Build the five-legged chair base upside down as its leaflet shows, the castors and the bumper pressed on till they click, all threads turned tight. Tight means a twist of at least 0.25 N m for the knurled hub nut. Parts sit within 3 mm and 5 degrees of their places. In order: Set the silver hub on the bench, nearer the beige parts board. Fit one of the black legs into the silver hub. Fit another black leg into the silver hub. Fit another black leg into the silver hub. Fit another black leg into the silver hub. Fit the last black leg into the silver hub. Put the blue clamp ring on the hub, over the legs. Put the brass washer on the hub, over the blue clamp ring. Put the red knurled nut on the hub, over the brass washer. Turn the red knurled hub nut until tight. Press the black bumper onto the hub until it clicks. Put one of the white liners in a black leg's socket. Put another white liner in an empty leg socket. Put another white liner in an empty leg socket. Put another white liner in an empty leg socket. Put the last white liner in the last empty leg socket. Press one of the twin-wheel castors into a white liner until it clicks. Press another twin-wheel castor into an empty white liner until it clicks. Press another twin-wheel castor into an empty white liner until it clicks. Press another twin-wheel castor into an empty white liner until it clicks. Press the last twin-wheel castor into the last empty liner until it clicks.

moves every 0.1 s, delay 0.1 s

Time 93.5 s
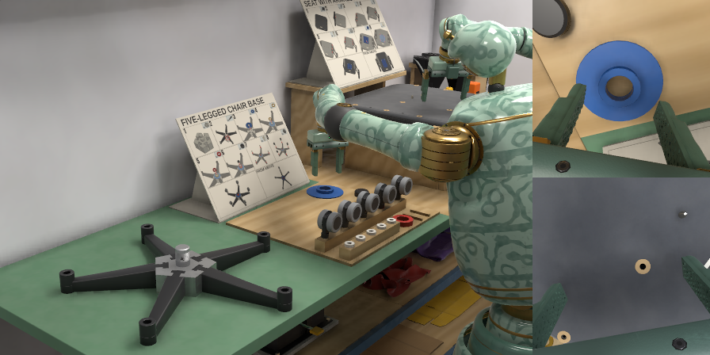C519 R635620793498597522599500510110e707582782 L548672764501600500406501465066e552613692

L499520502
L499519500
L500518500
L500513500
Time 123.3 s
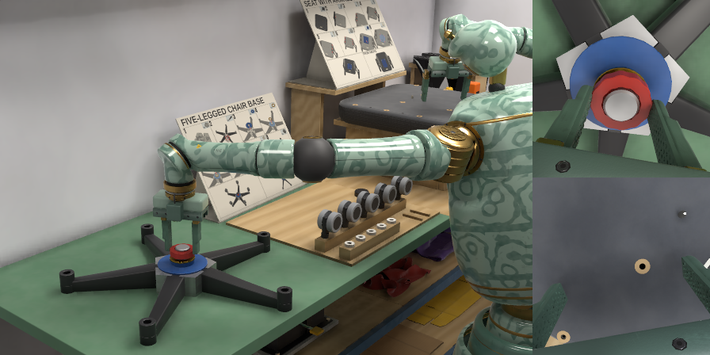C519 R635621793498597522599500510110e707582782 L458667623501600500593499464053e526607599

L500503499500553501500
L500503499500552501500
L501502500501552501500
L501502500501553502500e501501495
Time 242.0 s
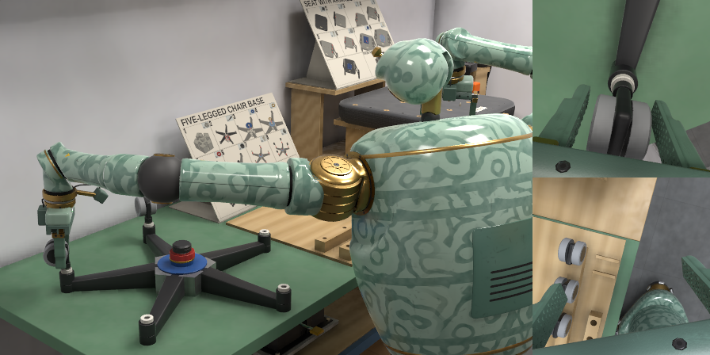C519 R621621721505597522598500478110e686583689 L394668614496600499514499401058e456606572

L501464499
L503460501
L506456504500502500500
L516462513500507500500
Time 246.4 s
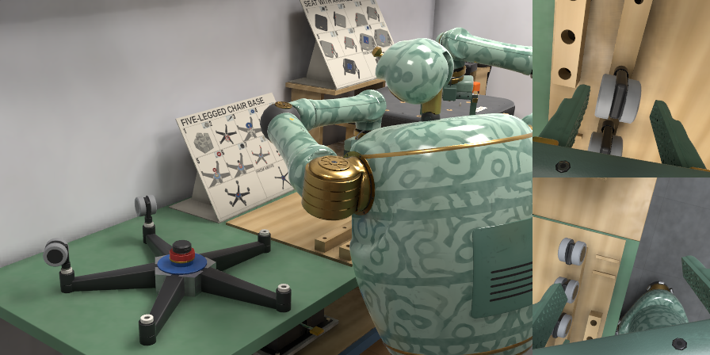C519 R621621721505597522598500478110e686583689 L568661698500600500423500564058e512603652

L500519500
L500519500
L501517499
L500515499
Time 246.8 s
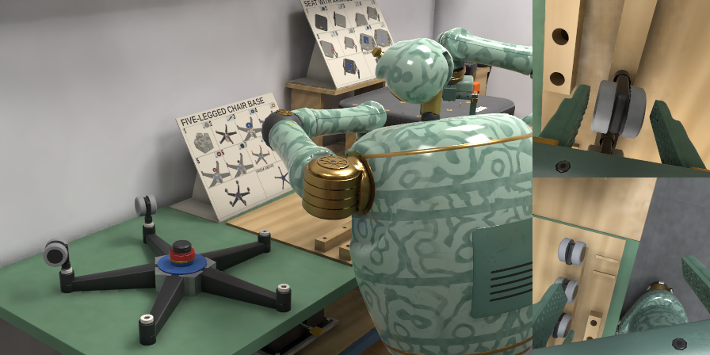C519 R621621721505597522598500478110e686583689 L569669699500600500424500564058e512608653

L500511499
L500507500
hold
hold
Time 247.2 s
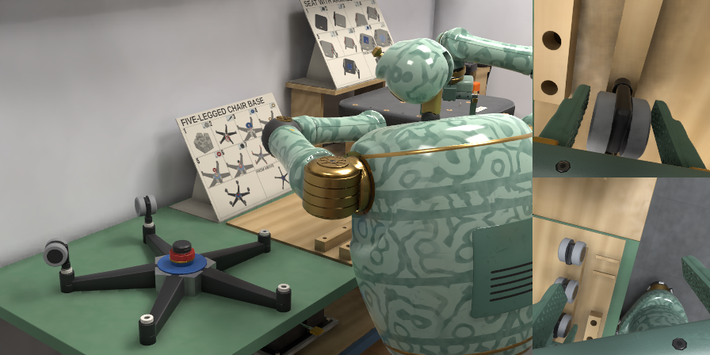C519 R621621721505597522598500478110e686583689 L569674699500600500423500564058e512611653

L500499499
hold
L500499500500500500460
L500499500500500500460
L500499499500500500460
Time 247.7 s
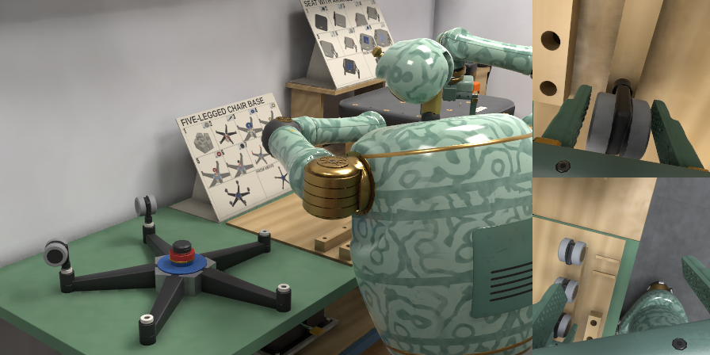C519 R621621721505597522598500478110e686583689 L569673699500600500424500564042e512611653

L500499499501500500490
L500498499500500500490
L500491499500500500490
L500482499
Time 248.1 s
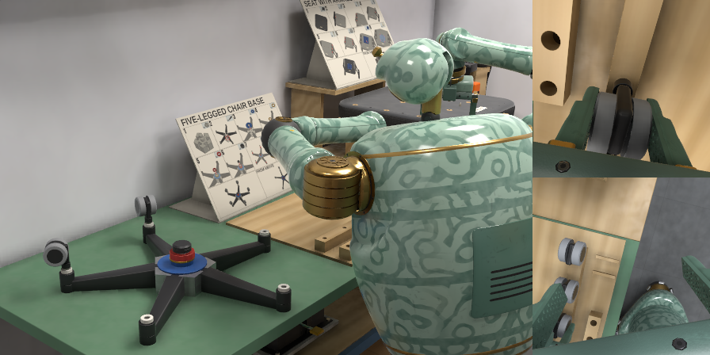C519 R621621721505597522598500478110e686583689 L569673699501600500423500564042e512610653

L500474499
L500470499
L501473499
L501480500
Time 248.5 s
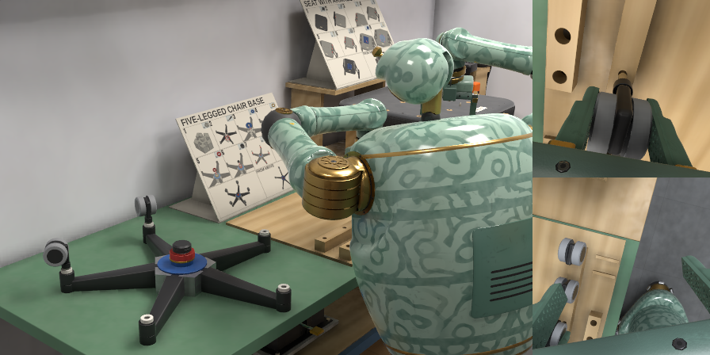C519 R621621721505597522598500478110e686583689 L569662698500600501424500564042e512603652

L500489500
hold
L500499499
hold
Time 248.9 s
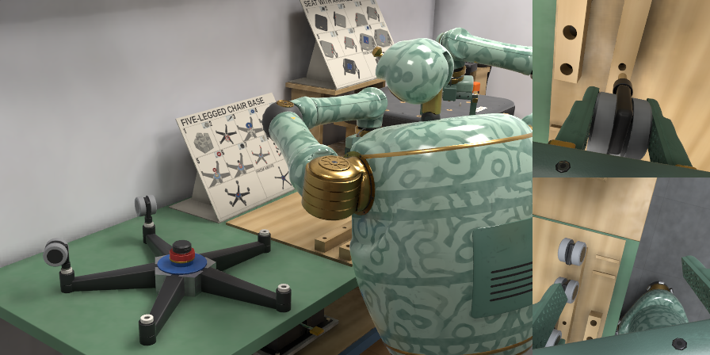C519 R621621721505597522598500478110e686583689 L569658699500600500423500564042e512601652

hold
B501496507
B501489518
B502480531
B504473543
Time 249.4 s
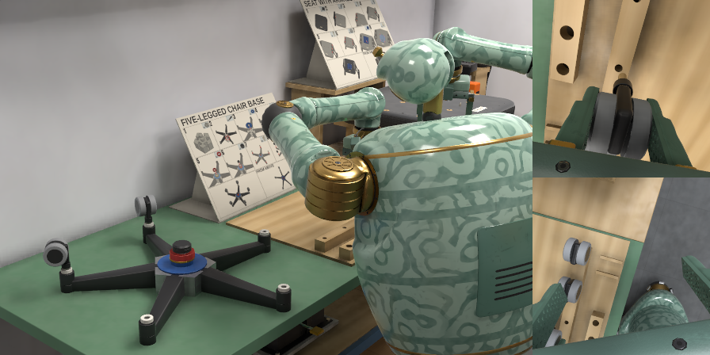C519 R617620725504597522599500483110e684583695 L566658699500600501420500560042e512601650

B505467554
B506461564
B507457570
B508453575
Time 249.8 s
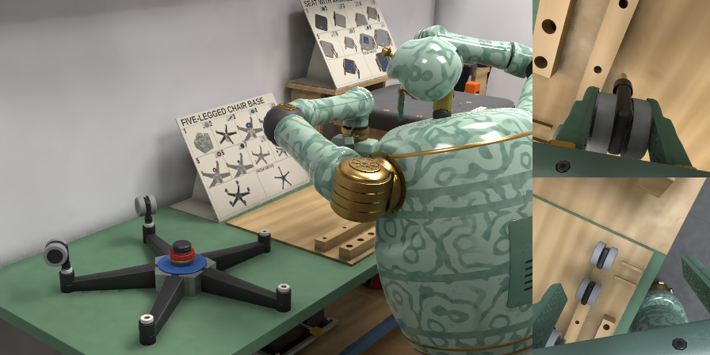C519 R603620735500597523600500501110e674583719 L558658701500600501411500545042e513601642

B508452576
B508453577
B508455574
B507458567
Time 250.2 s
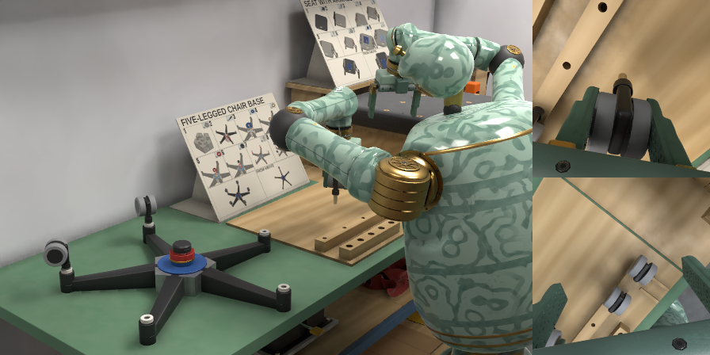C519 R584621744495597522597500523110e657583744 L547659701500600501403500524042e517601634

B506461561
B504468551
B503475541
B502483528
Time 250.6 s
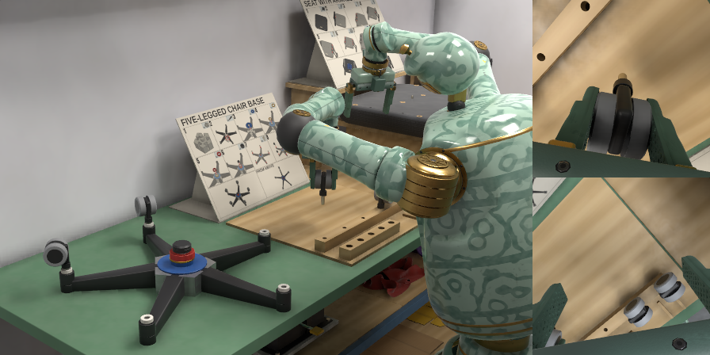C519 R569621748491597521592500538110e641583759 L540659699500600501400500509042e520601629

B501491515
hold
hold
hold
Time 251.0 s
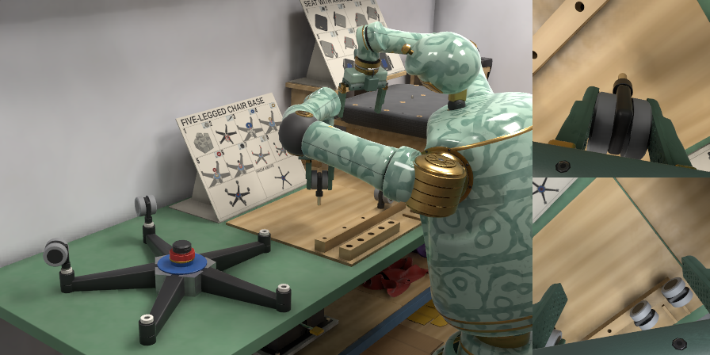C519 R567620748491597521591500541110e639583761 L538658699500600501400500506042e521601628

hold
L493499489500493500500
L485499476500485500500
L476499462501477500500
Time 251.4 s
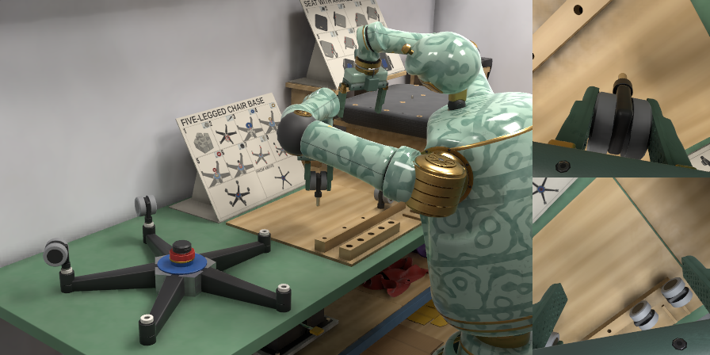C519 R567621749491597520591500541110e639583761 L535659694499600501400500496042e518600623

L470499453501471500500
L467499448500468499500
L466499448500468499500
L466499447500468500500
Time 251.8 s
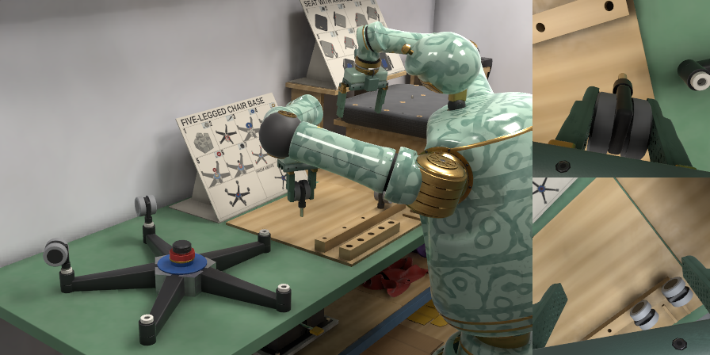C519 R567621748491597520591500541110e639583761 L522659673499600502412500453042e509595601

L466499447499468500500
L466499447499467500500
L466499448500467500500
L466499448500467500500
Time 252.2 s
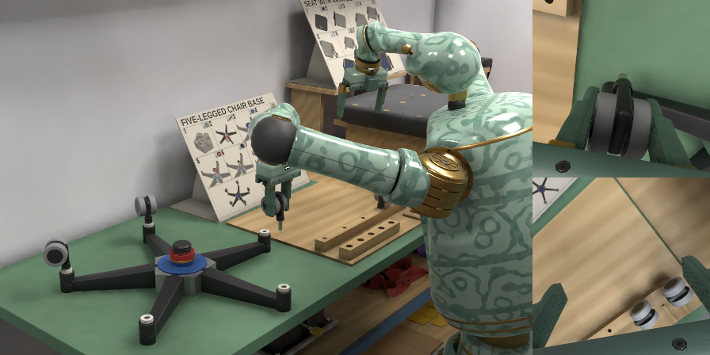C519 R567621748491597520591500541110e639583761 L507659651498600501444500417042e508592578

L466499447500468500500
L466499447500467500500
L466499447500467500500
L466499447499467500500
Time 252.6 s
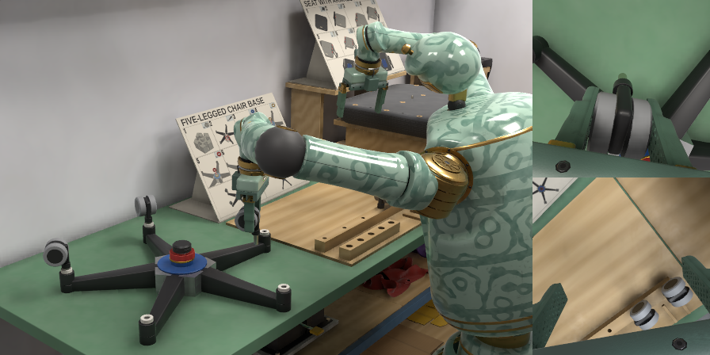C519 R567621748491597520591500541110e639583761 L493659629498600501489501401042e511592559

L466499446499467500500
L466499447499468501500
L466499447499468501500
L465499447500467501500
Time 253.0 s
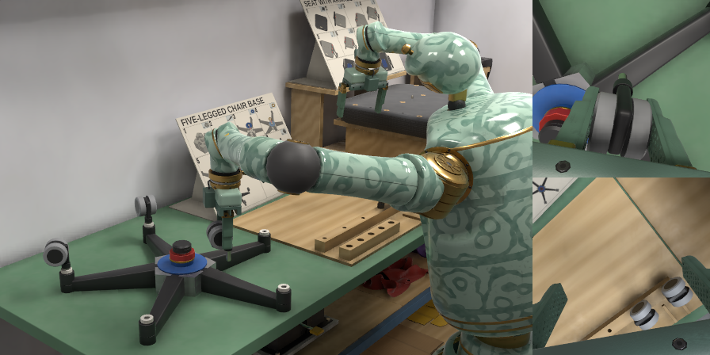C519 R567621748491597520591500541110e639583761 L478658607498600499536500407042e516594545

L466499447500467501500
L466500446499467500500
L465499446499467500500
L466500447499468501500e502508493
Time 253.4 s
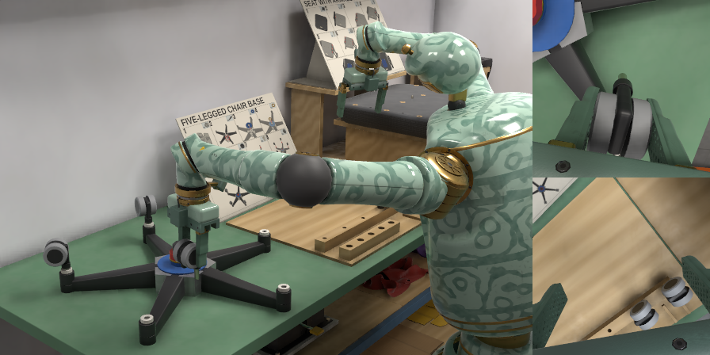C519 R567621748491597521591500541110e639583761 L463659584499600498575500434042e519597538

L467500448499468501500
L470501452499471501500
L474501459499475501500
L481503470499481501500e494507507
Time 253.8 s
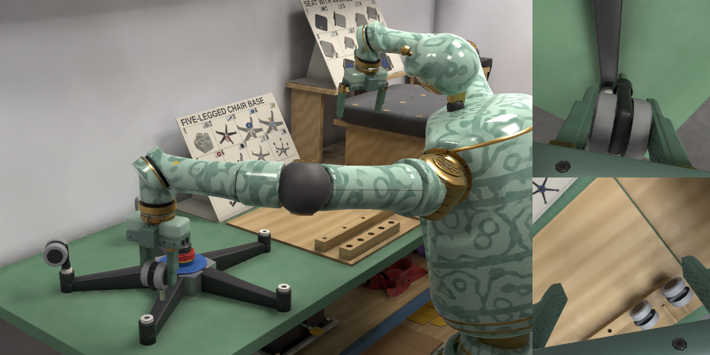C519 R567620748491597521591500541110e639583761 L450659564499600497596500472042e518600539

L487505481499488501500e495509505
L494504490499495500500
hold
hold
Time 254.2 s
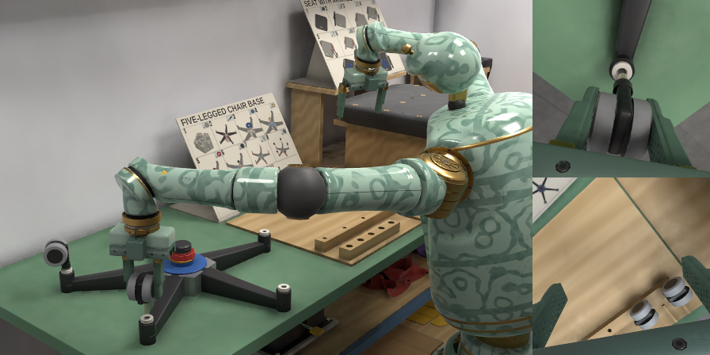C519 R567621748491597520591500541110e639583761 L447661559500600496598499482042e517602540

L501499500500500501500
L501499500
hold
L500499500
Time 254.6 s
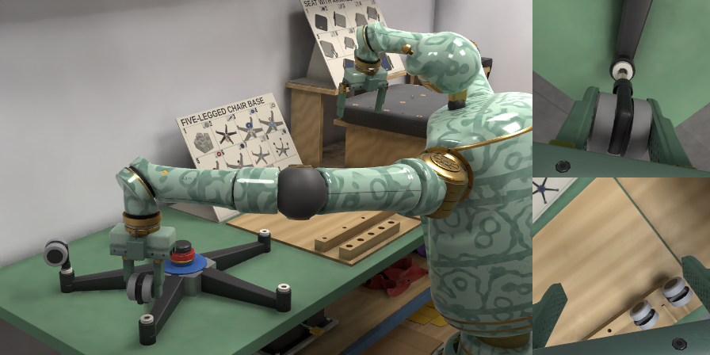C519 R567621748491597521591500541110e639583761 L447661559499600496598500482042e517602540

L500501500500500499500
L500502500
L500503500500501499500
L500504500
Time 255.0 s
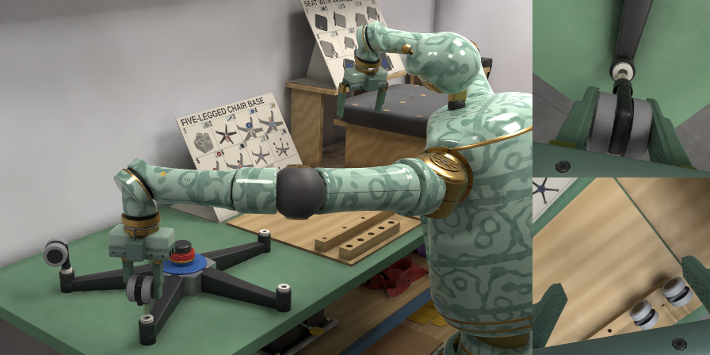C519 R567621748491597521591500541110e639583761 L447662559500600496598499482042e516602541

L500505500
L500506500
L500507500
L500507500
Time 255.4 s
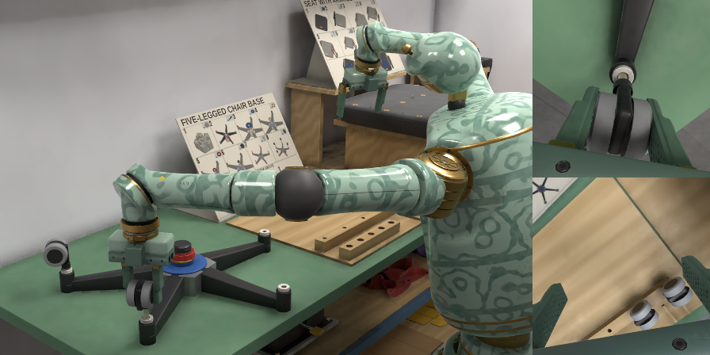C519 R567621748491597521591500541110e639583761 L447665559501600496598499482042e516604541

L500504500
hold
L501499500
hold
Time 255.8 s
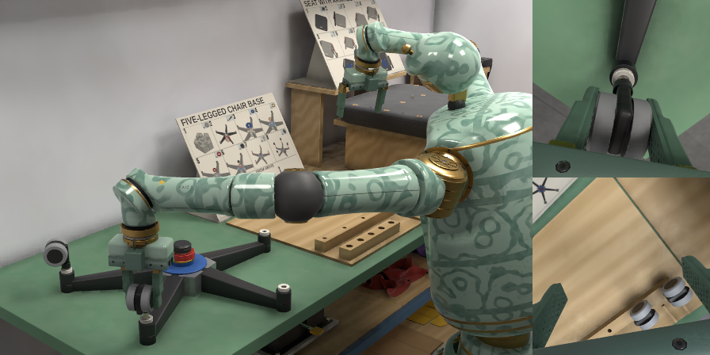C519 R567621748491597521591500541110e639583761 L447667560501600496598499482042e516604541

hold
L500502500
L499506500
L499507500
L500506500
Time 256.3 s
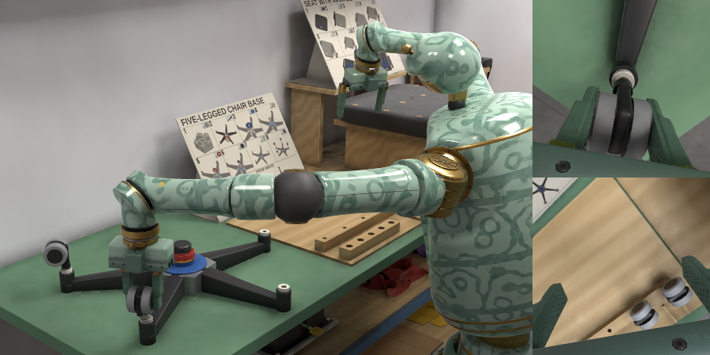C519 R567621748491597521591500541110e639583761 L446668560501600496598498482042e515605542

L501506500
L501507500
L501509500
L501511499
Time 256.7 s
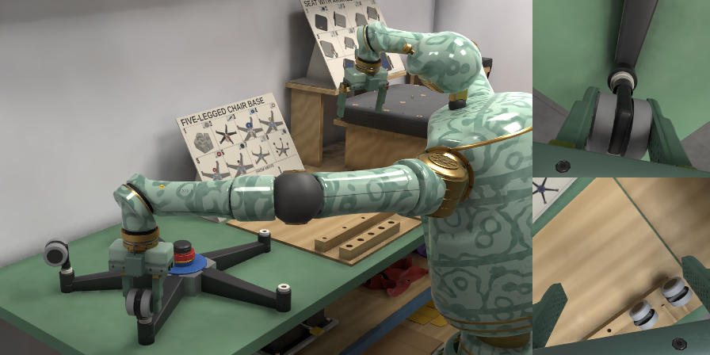C519 R567620748491597520591500541110e639583761 L446669560500600495598499481042e515605542

L501511499
hold
L501507500
L501503500
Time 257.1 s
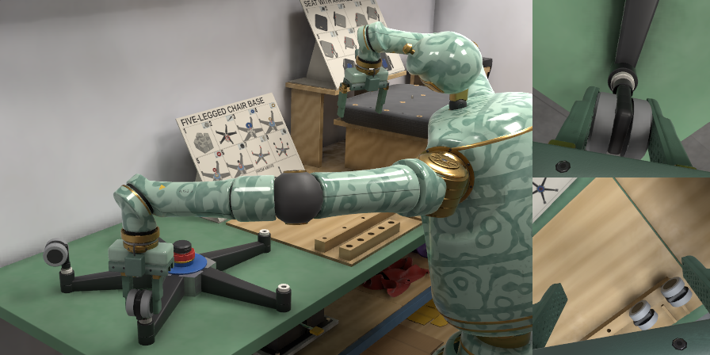C519 R567621748491597520591500541110e639583761 L446670560500600495598499482042e515606542

L501500500
L501497500
L501496500
L501495500
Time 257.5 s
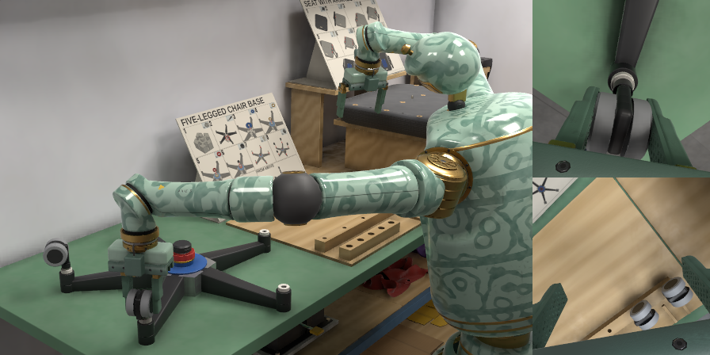C519 R567621748491597521591500541110e639583761 L446669560500600495598499482042e515605542

L501495500502500500500
L501496500
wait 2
L501499500
L501502500
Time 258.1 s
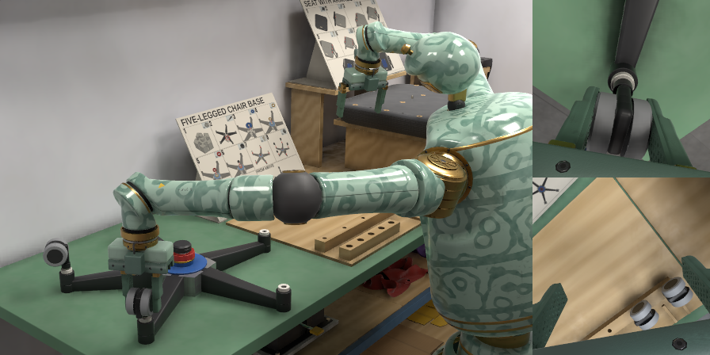C519 R567620748491597521591500541110e639583761 L446669560500600494598499482042e515605542

hold
hold
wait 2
L502500500
hold
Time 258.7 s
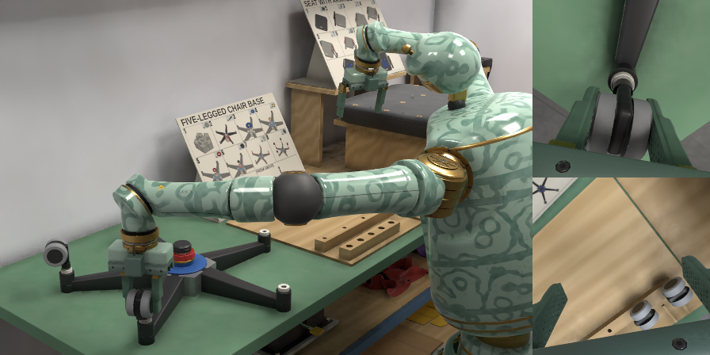C519 R567621748491597521591500541110e639583761 L446669560501600495598499482042e515605542

hold
hold
L501500500501500500516
hold
hold
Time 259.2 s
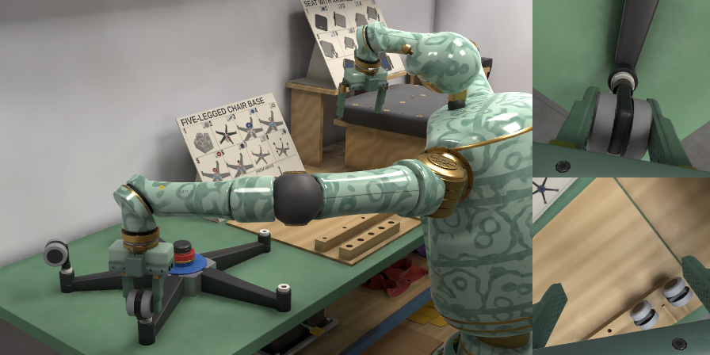C519 R567621748491597521591500541110e639583761 L446670560501600495598499482058e516606541

hold
L501495500
L501486500
L500476500
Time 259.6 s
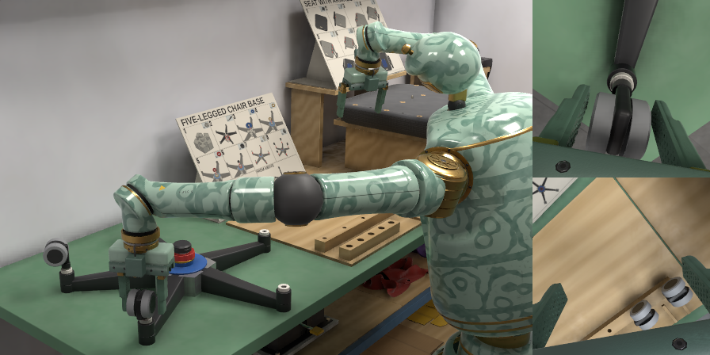C519 R567621748491597521591500541110e639583761 L447668560501600496598499482058e516605541

L500468499
L501468500
L501474500
L501484500
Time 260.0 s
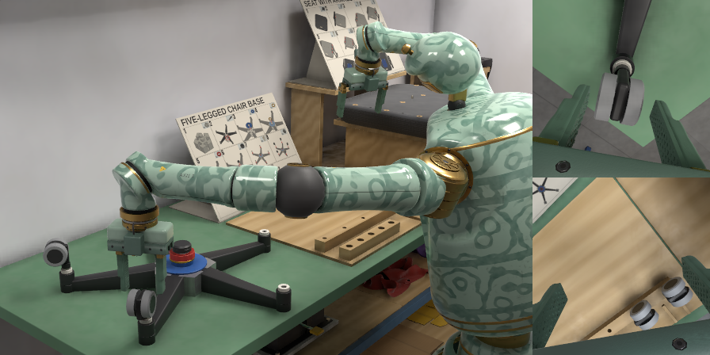C519 R567620748491597521591500541110e639583761 L447656560500600496598499482058e516600541

L500493500
hold
hold
hold
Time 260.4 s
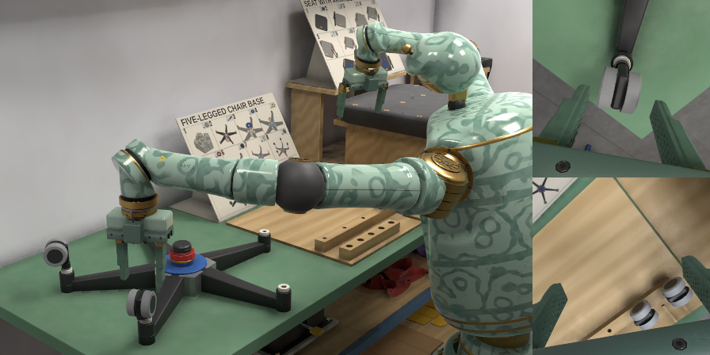C519 R567621748491597521591500541110e639583761 L446653560500600496598499482058e516600542

B499498501
B497492503
B494483504
B491474506
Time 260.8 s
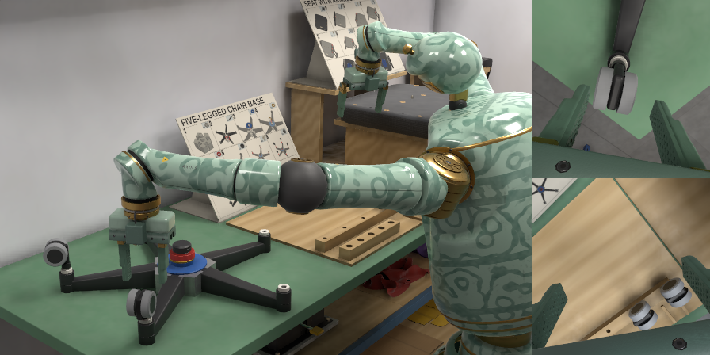C519 R568620750491597521591500541110e640583764 L449654560501600496599499483058e520600544

B488466508
B485459510
B483454511
B481449512
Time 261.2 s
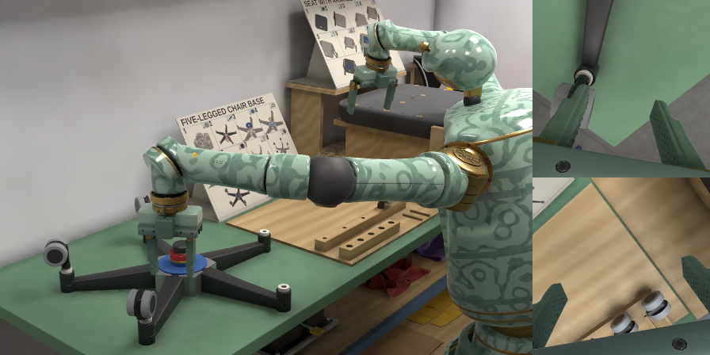C519 R578620761490597520590500544110e649583776 L464653568501600496599499486058e535600553

B481447513
B481447513
B481446513
B482450512
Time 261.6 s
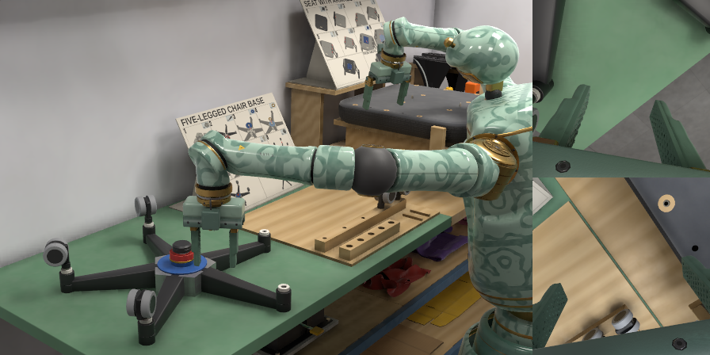C519 R590621775489597520588500547110e661583793 L484653578501600496599499489058e555600566

B483454511
B485459510
B487465508
B490474506
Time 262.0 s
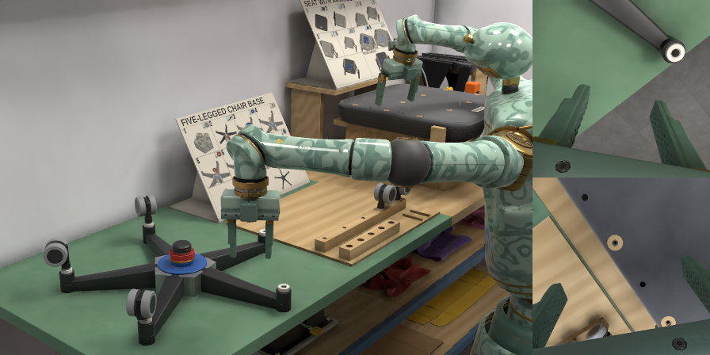C519 R599621787489597519587500550110e669583807 L499653587501600496600499492058e570600576

B494483504
B497492502
hold
hold
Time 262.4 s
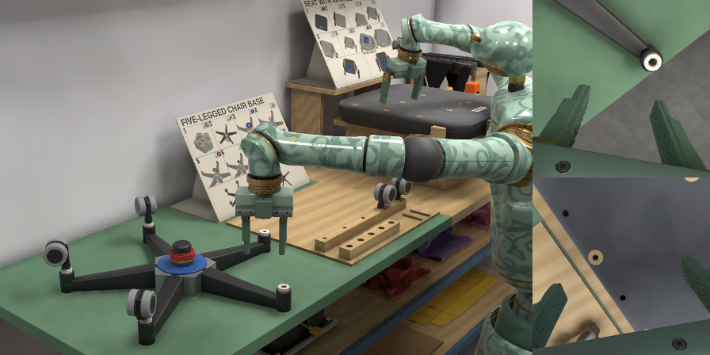C519 R601621790488597519586500551110e671583811 L502653589501600496600499493058e574600579

hold
hold
L507499511500509500500
L515500522500520500500
L523499535500531500500
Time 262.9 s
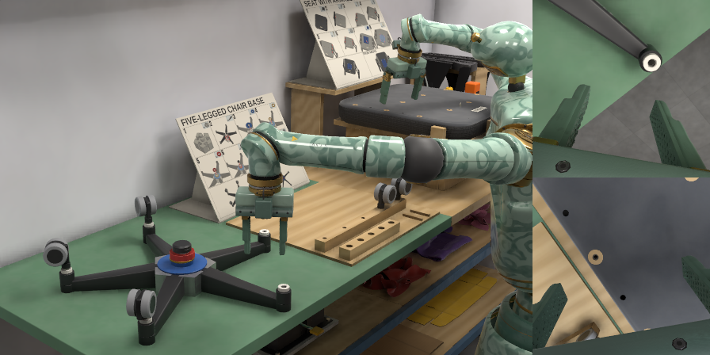C519 R601621790489597519586500551110e671583811 L504653592501600496599499484058e576600577

L528499545500538500500
L531499551501543500500
L532500551501544500500
L533500551501545499500
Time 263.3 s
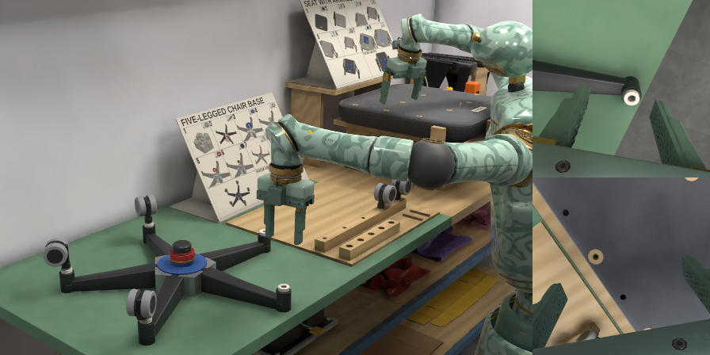C519 R601621790489597519586500551110e671583811 L516653611498600497575499434058e579601573

L533500552500545499500
L533499552500545499500
L533499552500545499500e490495513
L533500552501545499500
